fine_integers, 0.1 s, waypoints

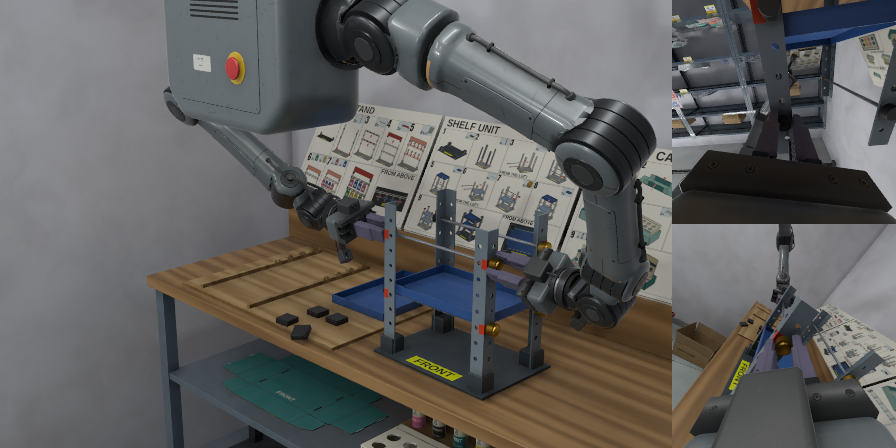R 312 -234 245, -2 100 0, 71 1 70, 24. L 305 46 247, 2 -100 0, 95 2 30, 19. Base. Camera -824 -1171 754, 61 74 -28, 77 -64 -1
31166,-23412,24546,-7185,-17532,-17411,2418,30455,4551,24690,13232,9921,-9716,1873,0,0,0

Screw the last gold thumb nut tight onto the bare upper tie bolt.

31173,-23418,24598,-11661,-12669,-12394,1865,30464,4542,24688,15216,4492,-4234,0,-9,26,-1
